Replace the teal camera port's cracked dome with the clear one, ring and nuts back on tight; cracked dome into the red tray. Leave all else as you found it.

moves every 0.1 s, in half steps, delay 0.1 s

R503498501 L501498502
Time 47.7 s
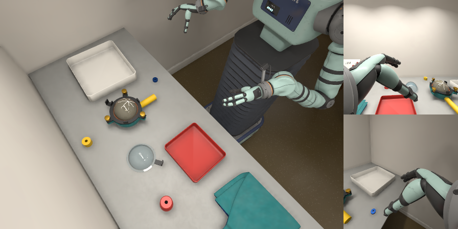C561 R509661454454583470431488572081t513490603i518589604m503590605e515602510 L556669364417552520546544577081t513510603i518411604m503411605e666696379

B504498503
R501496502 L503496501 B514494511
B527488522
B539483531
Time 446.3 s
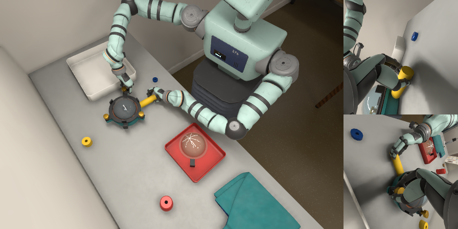C561 R444723410465594502577529443013t513522604i518546605m503550605e454662490 L477740407446584499556535425025t514479604i518441605m503441606e567695343

R500504500
R501504502
R503504501
R503504501 Lt509449464m501524488
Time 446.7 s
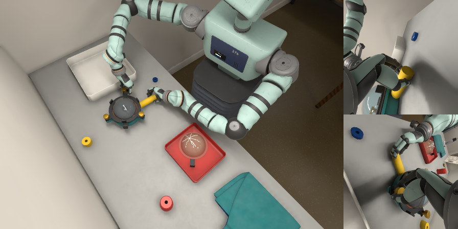C561 R443725410466594502577529443013t513522604i518546605m503550605e454663490 L477740407446584499556535425025t514479604i518441605m503441606e567695343

R503502501
Rt501511497m500494497
Rt501513496i499494498m500493497
Rt501514496
Rt501515496i499493498
Rm501493497
hold
R503498501501502502500
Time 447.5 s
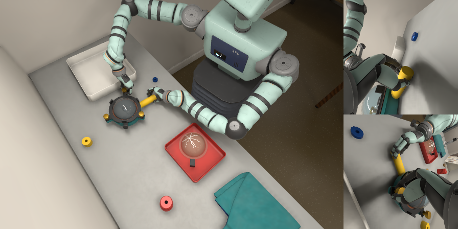C561 R444725410466594502577529443013t512523604i518546605m503550604e454664490 L477740407446584499556535425025t513479604i518442605m503442605e567695343

R503498501497510502500
R502498499491522501500
R502498499487534499500
R502498499484546501500
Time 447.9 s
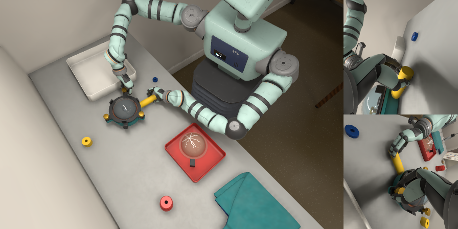C561 R444725410465594502572528436013t512523604i518546605m503550604e454663492 L477740407446584499556535425025t513479604i518442605m503442605e567695343

R503498498480554502500
R501498497477560501500
R501498497477562501500
R501498497480556502500
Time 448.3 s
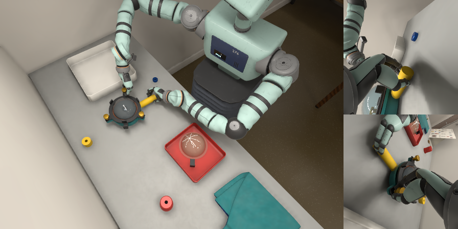C561 R444726410465594502541517410011t513524604i518545605m503550605e456661498 L477740407446584499556535425025t513479604i518441605m503442605e567695343

R499496498487534502500t500512496i499494497m501491496
R500496500494512502500
hold
hold
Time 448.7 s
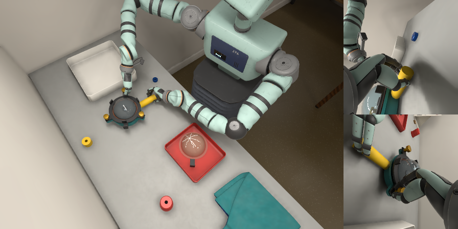C561 R444726409465594502515508401008t514527604i518544604m504550605e457660500 L477740407446584499556535425025t513479604i518441605m503442605e567695343

Rt499507498i499497499m500493497
Rt500502500i500499500m500498499
Rt500499500i500501500m500501500
Rt500499500i500501500m500501500
R500494500t500498500i500502500m500502500
Rt499498500i500503500
Rt499494500i500508500m500506499
Rt498486500i500519500m500513499
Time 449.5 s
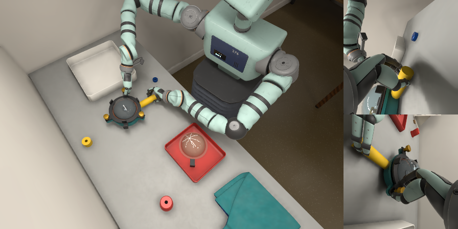C561 R444726409465594502515508401014t515524604i518547604m504553606e457660501 L477740407446584499556535425025t513479604i518442605m503442605e567695343

Ri500521500m500514499
Rt499493500i500512500m499508500
Rt500500501i500503501m499502501
Ri500498501
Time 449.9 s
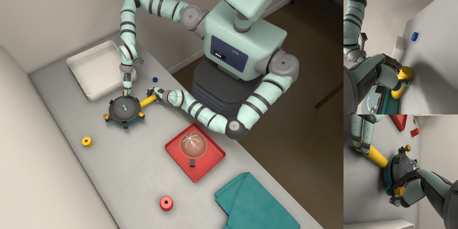C561 R444726409465594502515508401041t513512604i518567604m504565604e457660501 L477740407446584499556535425025t513479604i518442605m503442605e567695343

hold
Rt500501500
hold
hold
R501496502505486494500
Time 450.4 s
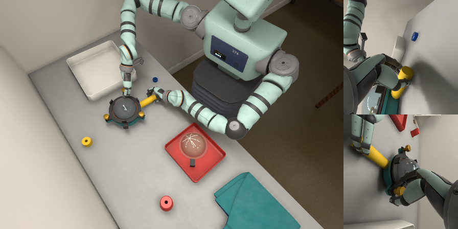C561 R444726409465594502515508401038t513514605i518565605m503565605e457660501 L477740407446584499556535425025t513479604i518442605m503442605e567695343

R498494501511468485500
R497492499514454478500
R497490499514442474500
R497488499511434470500m501500500
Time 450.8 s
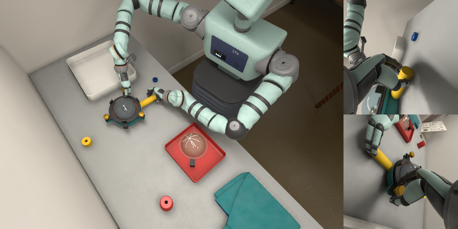C561 R443725410476597502542512410038t513514605i518565605m503565606e456660498 L477740407446584499556535425025t513479604i518442605m503442605e567695343

R497486499508434470500
R500488500504446478500
R500492500501460484500
R501494502502474489500
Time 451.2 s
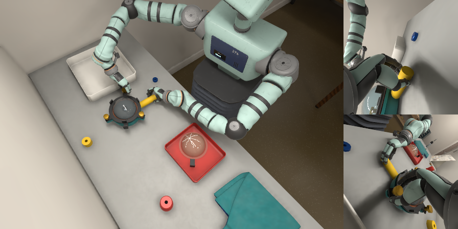C561 R443723409495600500578504437038t513514605i518565605m504565606e453666489 L477740407446584499556535425025t513479604i518442605m503442605e567695343

R503496501503484493500
R503496501501492497500
R503496501502496499500
hold
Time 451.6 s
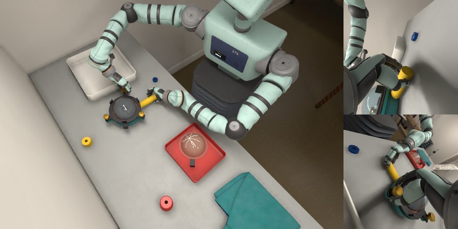C561 R443723409500600500584500446038t513514605i518565605m504565606e452668484 L477740407446584499556535425025t513480604i518442605m503442605e567695343

R503496501500500500500
Lt508449464i499539477
hold
hold
Rt500505500i500495500m499494500
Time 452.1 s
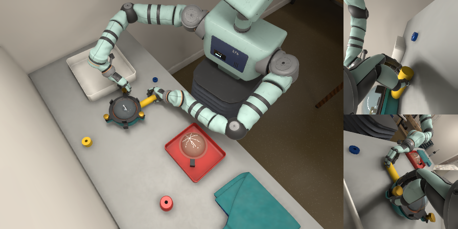C561 R443723409500600500585500447038t513514605i518565605m504565606e452669484 L477740407446584499557535425025t512479604i518442605m503442605e568695343

R502496499
Rt500505500i500494500m500494500
Rt500505500i500494500m500494500
Rt500505500i500494500m500494500
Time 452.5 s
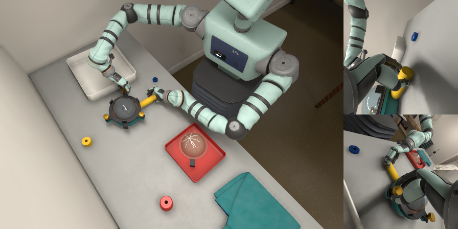C561 R442723409500600500585500447029t513518605i518560605m503559606e452669484 L477740407446584499557535425025t512479604i517442605m503442605e568695343

Rt500505500i500494500m500494500
Rt500505500i500499500m500499500
Rt500503499i500497499m500498499
Rt500509497i499493498m500496498
Rt501514495i499488496m500493497
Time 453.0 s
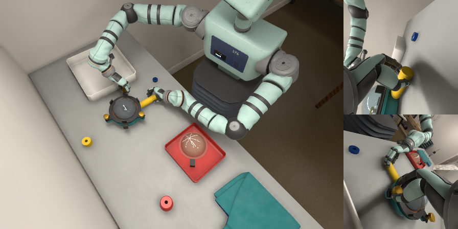C561 R443723409500600500585500447020t513523605i518556606m503556606e452669484 L477740407446584499557535425025t512479604i517442605m502442605e568695343

Rt501516495i499488496m501493497
R501496502500508500500i499488496m501492497
R503496501501544502500e505482533
R503496501501584502500 Le494490499
R501496502498604501500m500493498
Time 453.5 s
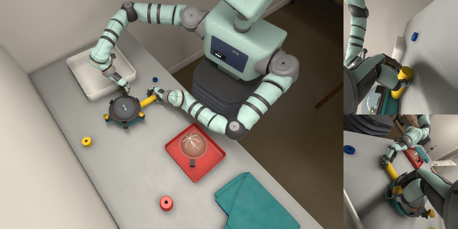C561 R443723409500600501576500435019t513524604i518555605m504555605e453667487 L477740407446584499557535425025t512479604i517442605m502442605e567695343

R501498502499606503500
R501498502499600503500
R502498499498592501500
R503498501497588499500
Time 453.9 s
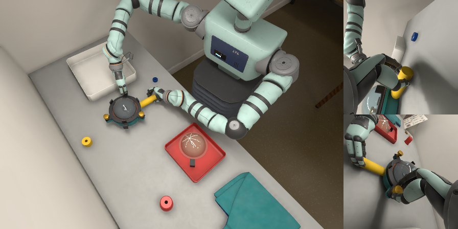C561 R443723409499600502509502400019t513524604i518555605m503554605e457658499 L477740407446584499557535425025t512479604i517442605m502441605e567694343

R503498501497588499500
R502498499500592500500
R502496499501600502500
R502496499499606503500
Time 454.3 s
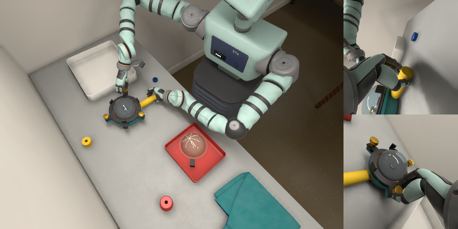C561 R443723409501600501445502417019t513523604i517555605m503554606e457656499 L477740407446584499557535425025t512479604i517442605m502441605e567694343

R501498497499606503500e477522424
R500498500501606502500
R500496500501606502500
R502496499502594503500
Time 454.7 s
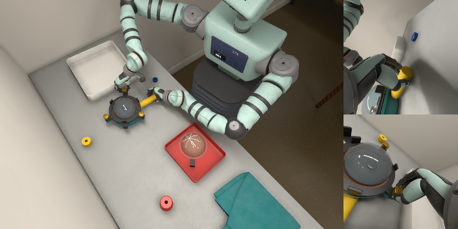C561 R442723409501600499402501482019t513523604i517554605m503554605e453660485 L477740407446584499557535425025t512479604i517442605m502441605e567694342

R502496499502552503500
R502496499503516501500
R503496501503502501500
hold
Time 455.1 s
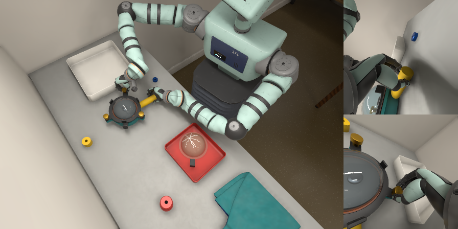C561 R442723409500600500403500525019t512522604i517554605m503554605e451661474 L477740407446584499557535425025t512479604i517442605m503442605e567694343

hold
R503496501500498500500t502511497i500494498m500497498
R504496499500488500500t500503500i500499500m500499500
R504498499500450500500t500499500i500501500m500501500
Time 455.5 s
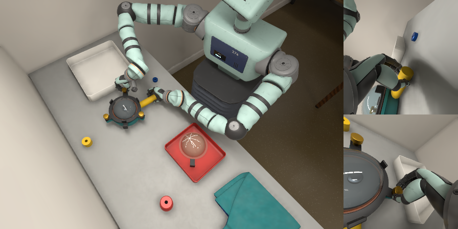C561 R442723409500600500403500525019t512522604i517554605m503554605e451660474 L477740407446584499557535425025t512479604i517442605m503442605e567694343

R504498499500414500500t500498500i500501500m500501500 Lm502525487
R504498502500398500500t500498500i500502500m500502500
R504496502499394498500t499498500i500502500m500502500e519482581
R506496501499392498500t500495500i500505500m500507500
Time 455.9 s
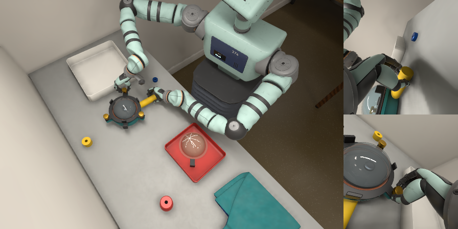C561 R443723409500600501402500481023t512520605i517556605m503555606e453662487 L477740407446584499557535425025t512480604i517442605m502442605e567694342

R506496501497394499500t500497500i500505500
R503496501497400499500
R501496502499408498500
R501496502499412498500m501500500
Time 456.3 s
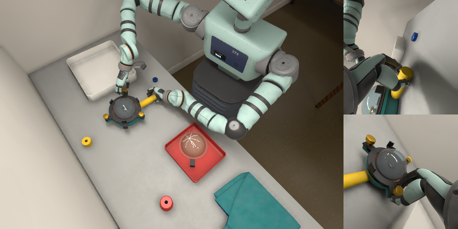C561 R443723409500600502453501412032t512517605i518561605m503562606e457657500 L477740407446584499556535425025t511480604i517442605m502442605e567694343

R500496500497414499500
R500496500499410498500
R502494499499402498500
R503494498498396497500
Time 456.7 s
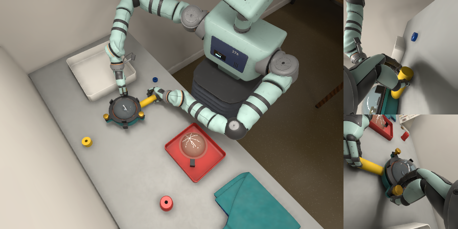C561 R443723409499600502518502402033t512517605i517562605m504562606e456659498 L477740407446584499556535425025t512480604i517442605m502442605e567694343

R504496499499396496500e480540429
R503496501499408498500
R503496498500446500500
R504496499
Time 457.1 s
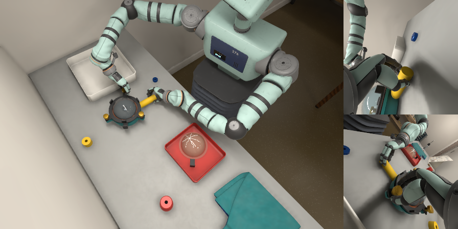C561 R442723409500600499580500440033t512517605i517562605m504562606e453667486 L477740407446584499556535425025t512480604i517442605m502442605e567694343

hold
hold
R504498502t501505500i500496500m500495500
R502498503t501506500i500495500m500494500
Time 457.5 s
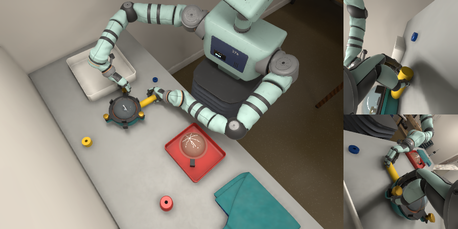C561 R443723409500600500585500447033t512517605i518562605m504562606e452667484 L477740407446584499556535425025t512480604i517442605m502442605e567694343

Ri500495500m500494500
Rt500505500i500495500m500494500
Rt500504500i500495500m500499499
Rt500501500i500499500m500498499
Rt500507498i500496499m500496498
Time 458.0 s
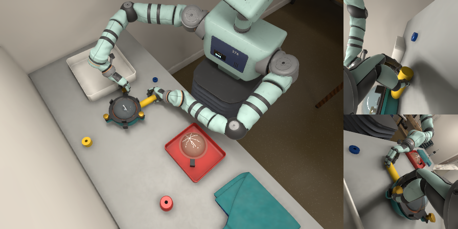C561 R443723410500600500585500447022t513522605i518557606m504556606e452667484 L477740407446584499556535425025t512480604i517442605m502442605e567694343

R503496501500506500500t501513496i500492497m500494498
R503498501500544500500t501516495i500490497m500493498
R504498499500586500500
R503496501501604502500t501514496m500493498
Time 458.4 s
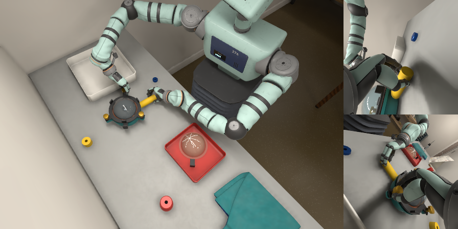C561 R443723410500600501570500428019t513524604i518555605m504556605e453666487 L477740407446584499556535425025t512480604i517442605m502442605e567694343

R503496501501606502500t502515495i499490497
R502498499498600501500m500492497
R502498499498592501500
R503496501498588501500
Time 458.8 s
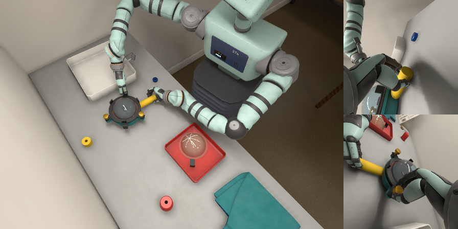C561 R443723409500600502500502400018t513524604i518555605m503555605e457658499 L477740407446584499556535425025t511480604i517442605m502442605e567694343

R503498501498588501500
R503498501498592501500e493504483
R502496499498600501500
R499496498499606503500
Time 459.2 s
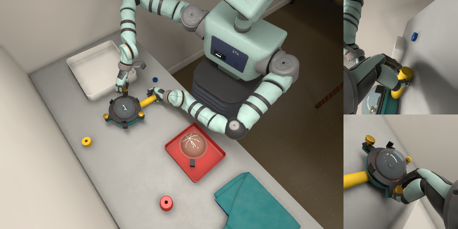C561 R443723409501600501445501417018t513524604i518555605m503555605e457656499 L477740407446584499556535425025t511480604i517442605m502442605e567694343

R500496500501608502500
R500496500501608502500e479516413
R500496500502606503500
R500496500502592503500
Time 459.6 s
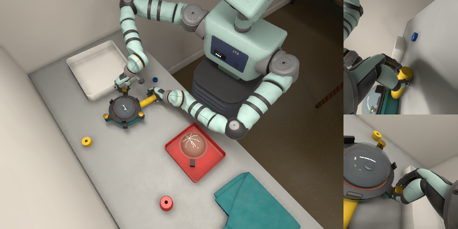C561 R443723409501600499400501492019t514524604i518555605m503554605e453660485 L477740407446584499556535425025t511480604i517442605m502442605e567694343

R502496499502554503500t500516495m501495498
hold
Rt501513497i499493498m501496499
Rt501511497i499494498
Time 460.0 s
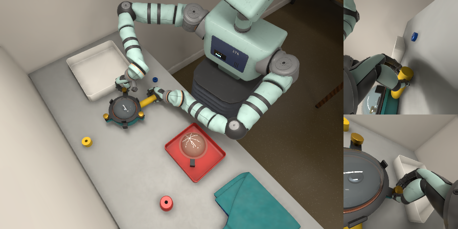C561 R443723409500600500403500526019t513523604i518554605m503555605e452660474 L477740407446584499556535425025t511480604i517442605m502442605e567694343

Rt501508498i499496499m500497499
R503496501502496499500t500502500i500499500m500499500
R503496501500480500500t500499500i500501500m500501500
R503498501500442500500t500499500i500501500m500501500
R504498499500410500500t500499500i500502500m500502500
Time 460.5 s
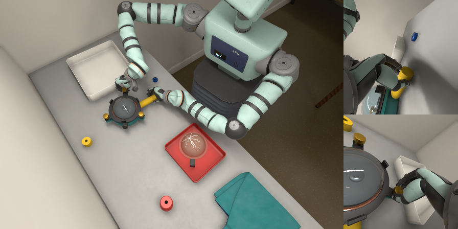C561 R443723409500600500403500522021t513522604i518555605m503555606e452660475 L477740407446584499556535425025t511480604i517442605m502442605e567694343

R506496501500398500500t500498500i500502500m500503500
R504496502499394498500t500495500i500505500m500506500
R504496502499392498500
R504496502497394499500t500497500e521472551 Le498502501
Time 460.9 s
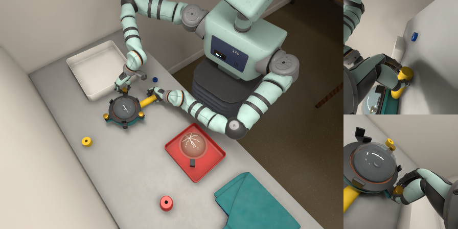C561 R443724409501600501414501449027t513520605i518558605m503559606e454660492 L477740407446584499556535425025t511480604i517442605m502442605e567694343

R503496501497402499500m500501500
R503494501497408499500
R500494500497412499500
R498494501499414498500
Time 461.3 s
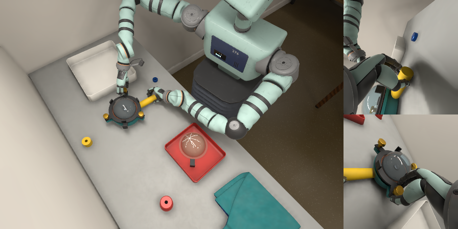C561 R443724409500600502472502404033t513517605i518561605m503562606e458655500 L477740407446584499556535425025t511480604i517442605m502442605e567694343

R500496500499410498500
R503496498498400497500
R503496498498396497500
R504496499499394498500
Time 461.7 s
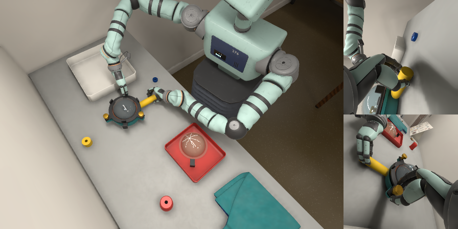C561 R443724410499600501531502405033t513517605i518561605m503562606e455661496 L477740407446584499556535425025t511480604i517442605m502442605e567694343

R504494499500412500500
R503496498500454500500
R503496501
hold
